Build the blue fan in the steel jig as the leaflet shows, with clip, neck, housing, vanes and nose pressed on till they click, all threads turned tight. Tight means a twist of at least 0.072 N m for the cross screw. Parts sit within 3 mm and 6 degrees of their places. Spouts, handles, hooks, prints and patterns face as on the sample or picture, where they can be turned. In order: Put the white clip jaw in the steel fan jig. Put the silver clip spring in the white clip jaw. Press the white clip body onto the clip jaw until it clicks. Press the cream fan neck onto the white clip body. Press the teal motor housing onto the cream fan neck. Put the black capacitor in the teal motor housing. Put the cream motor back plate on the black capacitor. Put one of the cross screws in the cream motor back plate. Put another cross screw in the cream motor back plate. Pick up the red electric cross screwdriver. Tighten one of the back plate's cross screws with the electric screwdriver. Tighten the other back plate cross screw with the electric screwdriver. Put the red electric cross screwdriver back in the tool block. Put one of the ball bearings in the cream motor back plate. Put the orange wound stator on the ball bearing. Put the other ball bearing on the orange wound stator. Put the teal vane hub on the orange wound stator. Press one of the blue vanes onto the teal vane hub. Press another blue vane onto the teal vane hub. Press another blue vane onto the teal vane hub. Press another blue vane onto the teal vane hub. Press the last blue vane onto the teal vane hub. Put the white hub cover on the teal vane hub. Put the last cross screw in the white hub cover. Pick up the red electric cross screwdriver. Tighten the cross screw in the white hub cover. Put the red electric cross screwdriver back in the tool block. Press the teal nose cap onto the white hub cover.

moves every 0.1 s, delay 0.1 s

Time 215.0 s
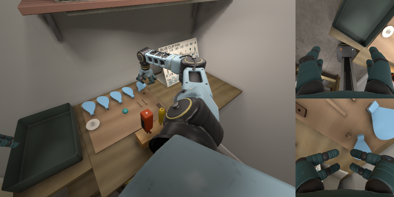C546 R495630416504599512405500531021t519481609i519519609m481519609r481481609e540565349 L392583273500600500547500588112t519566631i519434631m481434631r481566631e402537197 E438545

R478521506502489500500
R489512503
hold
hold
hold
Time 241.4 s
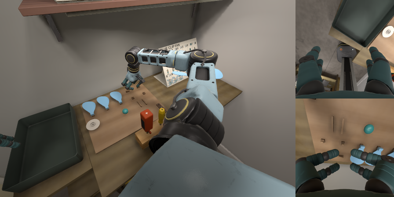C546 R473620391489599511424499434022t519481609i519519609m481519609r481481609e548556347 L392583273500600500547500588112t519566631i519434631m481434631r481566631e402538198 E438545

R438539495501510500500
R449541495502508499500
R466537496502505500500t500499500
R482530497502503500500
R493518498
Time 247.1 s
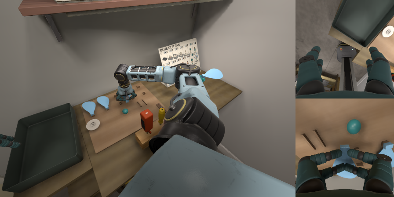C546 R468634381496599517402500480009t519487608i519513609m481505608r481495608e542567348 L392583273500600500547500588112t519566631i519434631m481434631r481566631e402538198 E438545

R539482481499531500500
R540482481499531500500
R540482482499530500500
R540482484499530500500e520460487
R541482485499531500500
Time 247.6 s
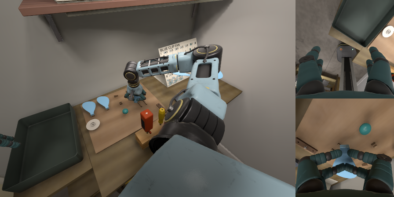C546 R483627375503599516402499521009t519487608i519513609m481505608r481495608e551551346 L392583273500600500547500588112t519566631i519434631m481434631r481566631e402538198 E438545

R541482486500531500500
R541481487500531500500
R542481488500531500500
R542481490499531500500
R542482491499531499500
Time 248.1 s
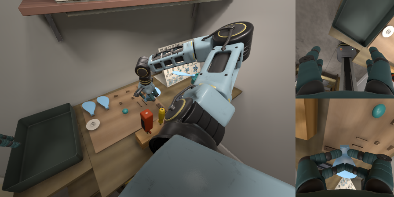C546 R501620369509599514421498562009t519487608i519513609m481505608r481495608e560534337 L392583273500600500547500588112t519566631i519434631m481434631r481566631e402538198 E438545

R542481492499531499500
R542481494500531499500
R543481495500531500500
R543481497500530500500
R543481499500530500500i500488490
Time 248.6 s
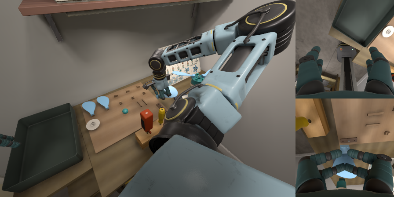C546 R519612367514599508457499590009t519487608i519513609m481505608r481495608e566522324 L392583273500600500547500588112t519566631i519434631m481434631r481566631e402538198 E438545

R542482501500530499500
R542482503500530499500
R542482505500530499500e507494482
R542481507500530499500e512503484
R542482508500530499500e511505487
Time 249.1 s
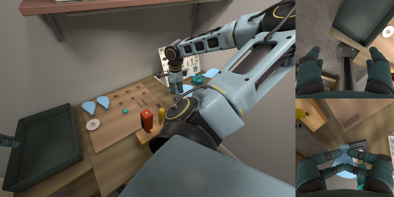C546 R537604368516599501502499600009t519487608i519513609m481505608r481495608e570517313 L392583274500600500547500588112t519566631i519434631m481434631r481566631e402538198 E438545

R541483509500530499500e507503491
R542483510500530499500
R541482510500530499500
R541482511500530499500
R541482511500530499500
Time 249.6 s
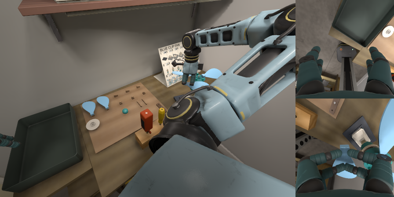C546 R555597372515599493546499589009t519487608i519513609m481505608r481495608e573518309 L391583274500600500547500588112t519566631i519434631m481434631r481566631e402538198 E438545

R542483511501530499500
R543486511501529499500
R544490511500526499500
R539497510500520499500
R528506507500513499500
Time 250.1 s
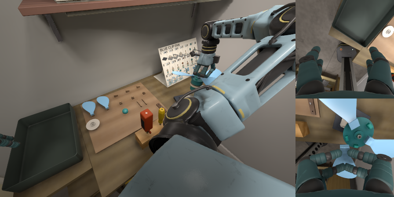C546 R574591378511599487579499562009t519487608i519513609m481505608r481495608e573518310 L391583273500600500547500588112t519566631i519434631m481434631r481566631e402538198 E438545

R517509504
R507507501501503499500t500506497
hold
hold
hold
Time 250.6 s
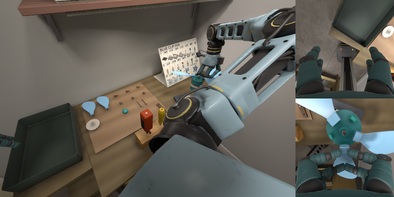C546 R579593379511598486584498554009t519487609i519512609m481505608r481495608e573520312 L391583273500600500547500588112t519566631i519434631m481434631r481566631e402538198 E438545

hold
R501501499499499500500
R501503499498499501500
R500505499
R500505499
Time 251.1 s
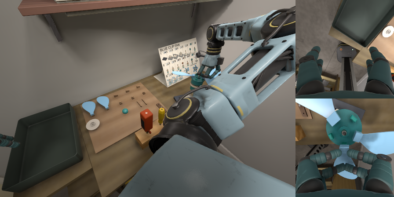C546 R579594379510598485584499555009t519487609i519512608m481505608r481495608e573521313 L391583273500600500547500588112t519566631i519434631m481434631r481566631e402538198 E438545

R500506499
R500506498
R500506498
R501506498t500508495i500489492
R501506499
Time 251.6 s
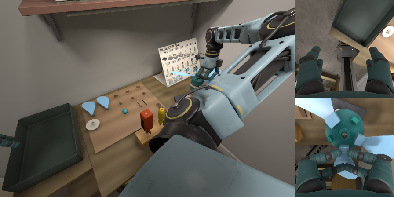C546 R579597379510598485584500555009t519487609i519512608m481505608r481495608e573522314 L391583273500600500547500588112t519566631i519434631m481434631r481566631e402538198 E438545

R501506499
R500507499
R500508499
R500509500
R500510500499500500500
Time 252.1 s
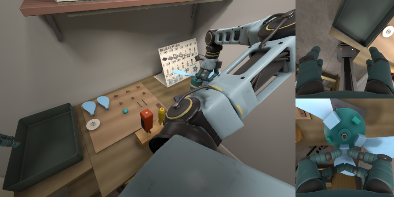C545 R579598380510598486584500555009t519487608i519513608m481505608r481495608e574523315 L392583274500600500547500588112t519566631i519434631m481434631r481566631e402538199 E438545

R501511500
R501512500
R501513501
R501515501
R501516501
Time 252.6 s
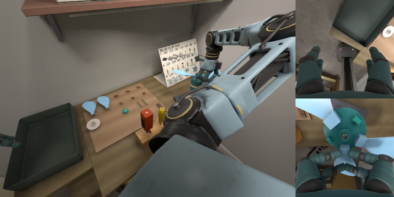C545 R580599381509599487584500555010t519488607i519513606m481505608r481495608e575523316 L392584274500600500547500588112t519566631i519434631m481434631r481566631e402538200 E438545

R501516501
R501517501
R501519502
R502503503499500500500
R501502503498500500500
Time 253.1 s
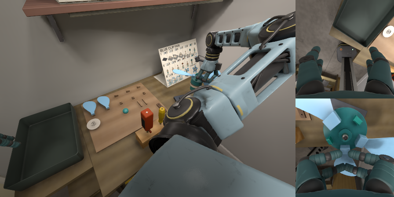C545 R580600381509599488584499554010t519488606i519514606m481505608r481495608e575524316 L392584274500600500547500588112t519566631i519434631m481434631r481566631e403538200 E438545

hold
hold
hold
R501505500 L501500500
R501505500498500499500t500506496i500489494m500490492r500510492
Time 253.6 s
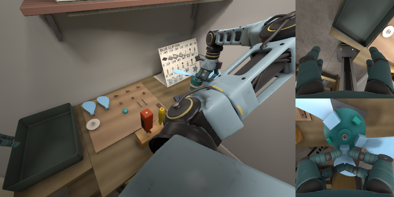C545 R579599380508599487584500555009t519487608i519513607m481505608r481495608e575523315 L391583274500600500547500588112t519566631i519434631m481434631r481566631e402538199 E438545

R500503500497500499500t500503499i500495498m500495497r500505497
R500499499t500499500i500501500m500501500r500499500
R500498499498500499500t500497500i500503500m500503500r500497500
R501497499t500495500i500505500m500504499r500496499
R500496498t500492501i500509501m500511499r500489499
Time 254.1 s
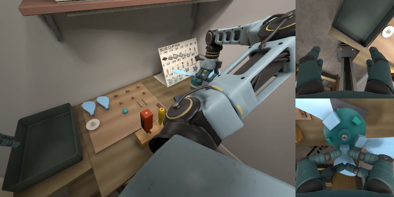C546 R579599380509598485584501555012t519486607i519514607m481507609r481493609e574523314 L391583274500600500547500588112t519566631i519434631m481434631r481566631e402538198 E438545

R500495498t500492501i500505501m500511500r500489500
R500495498t500498501i500501501
R501495498t500501501
R501493499i500499501
R500489499
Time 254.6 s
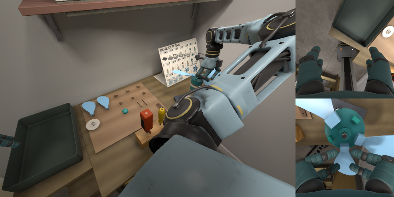C546 R579597379510598484584501555022t519480609i519519608m481518609r481482609e574522314 L391583274500600500547500588112t519566631i519434631m481434631r481566631e402538198 E438545

R500489498t500501500
R500493498
hold
hold
hold
hold
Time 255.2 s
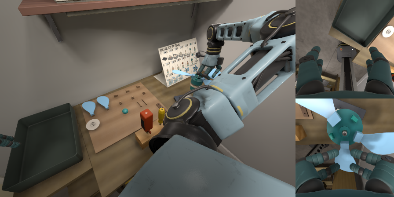C546 R579594379510598484584501555021t519481609i519519609m481519609r481481609e573521313 L391583273500600500547500588112t519566631i519434631m481434631r481566631e402538198 E438545

hold
R500500498
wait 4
Re507510499
Re514520497
Re517527496
Re516529497
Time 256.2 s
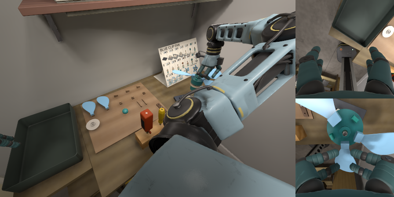C546 R579594379510598484584501555021t519481609i519519609m481519609r481481609e576524313 L391583273500600500547500588112t519566631i519434631m481434631r481566631e402538198 E438545

Re512525499
hold
hold
hold
hold
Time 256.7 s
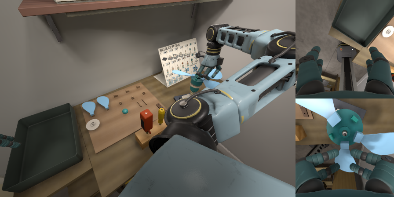C546 R579595379509598484584501555021t519481609i519519609m481519609r481481609e580533312 L391584273500600500547500588112t519566631i519434631m481434631r481566631e402538198 E438545

R498490498500498500500
R493482497500496500500
R479481494500491500500
R464487491500484500500
R450499489500475500500
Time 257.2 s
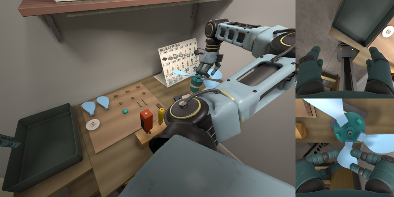C546 R573589378511598485578500563021t519481609i519519609m481519609r481481609e580531311 L391584273500600500547500588112t519566631i519434631m481434631r481566631e402538198 E438545

R443510488500467500500
R440517487500463501500
R440520487500461501500
R440521487500461501500
R439521488500461501500
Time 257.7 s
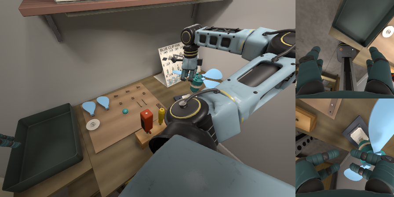C546 R550595374517598492541500591021t519481609i519519609m481519609r481481609e579531312 L391584274500600500547500588112t519566631i519434631m481434631r481566631e402538198 E438545

R439522488500461502500
R439522489500461502500e488515527
R439522490500461501500
R439521492499461501500
R440521493499461501500
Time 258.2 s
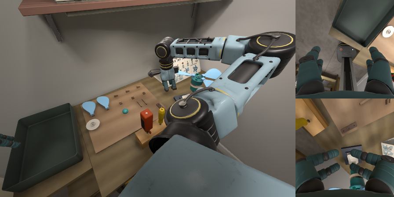C546 R524604370518598503483500599021t519481609i519519609m481519609r481481609e575536322 L392583274500600500547500588112t519566631i519434631m481434631r481566631e402538198 E438545

R439521494500461501500
R439521495500461501500
R439521496500462501500
R440521498500462502500
R440521500500462502500
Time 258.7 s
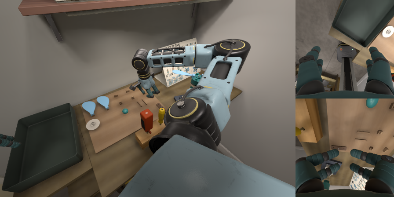C546 R497614369514598511432501573021t519481609i519519609m481519609r481481609e563544338 L392583273500600500547500588112t519566631i519434631m481434631r481566631e402538198 E438545

R440521501500461501500
R440521503500461501500
R441521504500461501500
R441521506500461501500
R441521507500461501500
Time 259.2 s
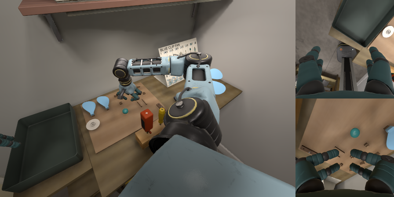C546 R471623371505599515403501523021t519481609i519519609m481519609r481481609e545559348 L392583273500600500547500588112t519566631i519434631m481434631r481566631e402538198 E438545

R440520508500461501500e451526506
R440520508501461501500
R441520509501462501500
R443522508501466501500
R447522508501472501500
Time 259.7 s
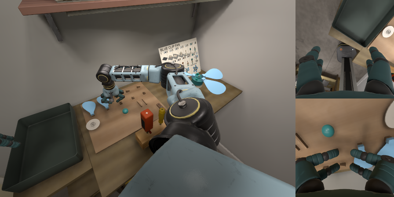C546 R445633374496599514406501466021t519481609i519519609m481519609r481481609e524570351 L392583273500600500547500588112t519566631i519434631m481434631r481566631e403537198 E438545

R459521506501481501500
R473518504501489501500
R487511502
hold
hold
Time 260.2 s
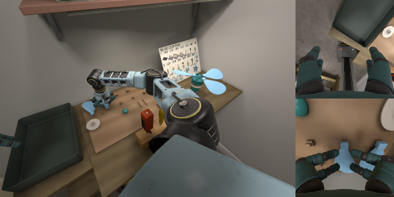C546 R430641377492599513416500445021t519481609i519519609m481519609r481481609e508576347 L392583273500600500547500588112t519566631i519434631m481434631r481566631e403537198 E438545

hold
hold
hold
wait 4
R500504500
R500509501
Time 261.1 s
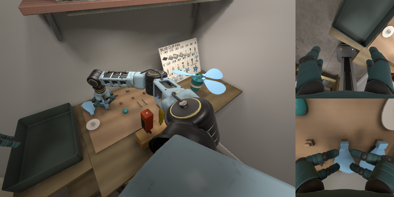C546 R430641377491599513416500445021t519481609i519519609m481519609r481481609e508576347 L392583273500600500547500588112t519566631i519434631m481434631r481566631e403537198 E438545

R500512501500501500500
R500511500
R501509499
R501507498
hold
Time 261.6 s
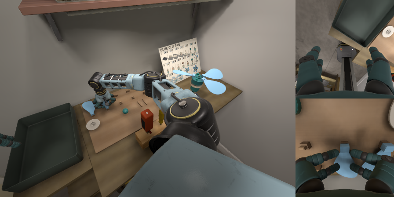C546 R430646378492599513416500446021t519481609i519519609m481519609r481481609e507578347 L392583273500600500547500588112t519566631i519434631m481434631r481566631e403537198 E438545

hold
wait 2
Rt500505500i500495500m500495500r500505500
hold
R500499499t500505500r500505500
Rt500499500i500501500m500495500r500505500
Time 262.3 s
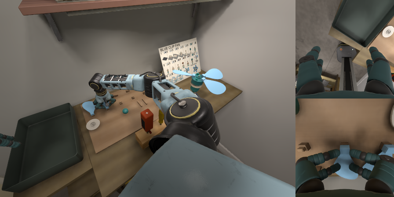C546 R430646378492599513416500446015t519485609i519516609m481516609r481484609e507578346 L392583273500600500547500588112t519566631i519434631m481434631r481566631e403537198 E438545

Rt500499500i500501500m500495500r500505500
Rr500505500
Rm500495500r500505500
Rm500495500r500505500
Rm500495500r500505500
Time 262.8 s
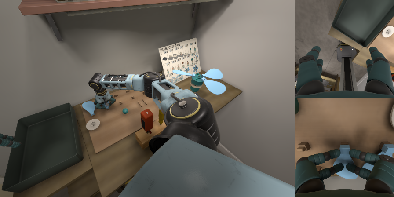C546 R430646378492599513416500446016t519484609i519516609m481510609r481491609e506578346 L392583273500600500547500588112t519566631i519434631m481434631r481566631e403537198 E438545

Ri500499500m500500499r500500499
Rt500503498i500495497m500498497r500503497
hold
Rt500503498i500496498m500497498
Rt500502499
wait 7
R501499499
R501498499
R501496499
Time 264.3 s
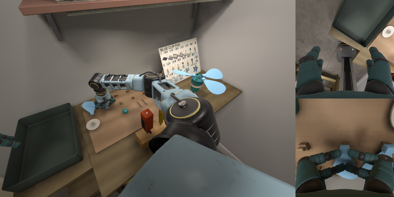C546 R430646378492599513416500446010t519487607i519513607m481507608r481494608e506578346 L392583273500600500547500588112t519566631i519434631m481434631r481566631e403537198 E438545

R501491499t500501500i500498500m500497499r500503499
R504485499t500502500i500497499m500496498r500504498
R515479501t500502499i500496498
R529476503501501500500t500503499i500495497m500495497r500505497
R544472507500503500500t500504498i500494497m500494496r500506496
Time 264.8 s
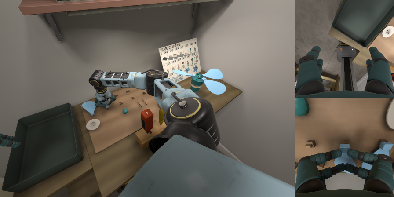C546 R433641378492599513416500446010t519487608i519513608m481506608r481494608e509577347 L392583273500600500547500588112t519566631i519434631m481434631r481566631e403537198 E438545

R554470508500505500500i500494496
R560467510500507500500t500505497i500493496m500493496r500507495
R562467510500507500500i500492495m500492495r500508495
R562467510500508500500t500506496r500508494
R562467509499508500500i500491494m500491494r500509494
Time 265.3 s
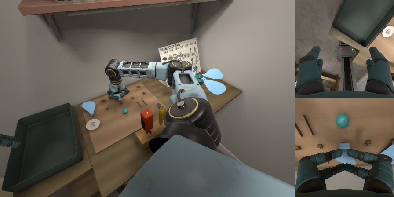C546 R456628382492599515412500453009t519487608i519513608m481505608r481495608e531568350 L392583273500600500547500588112t519566631i519434631m481434631r481566631e402537198 E438545

R562467510499508500500i500490493m500491493r500509493
R562467510499507500500
R562467510500507500500t500507495i500489492m500490492r500511492
R562467510500508500500
R563467510500508500500e537474475
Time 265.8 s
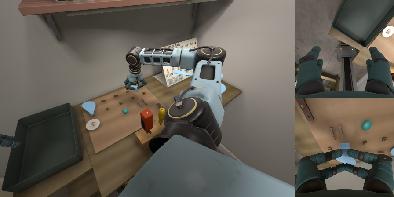C546 R483614387493598516407499463009t519488608i519513608m481505608r481495608e553552345 L392583273500600500547500588112t519566631i519434631m481434631r481566631e402538198 E438545

R562467510500508500500e534478473
R563467510500508500500
R563468510500508500500
R562467510500508500500
R562467510500507499500
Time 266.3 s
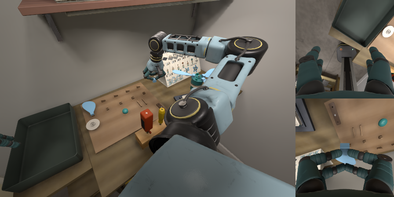C546 R509600392494598517403498475009t519488608i519513608m481505608r481495608e568541332 L392583273500600500547500588112t519566631i519434631m481434631r481566631e402538198 E438545

R561467509500507499500
R561468510500508500500
R561468510500508500500
R562468510500508500500
R562467509501508499500
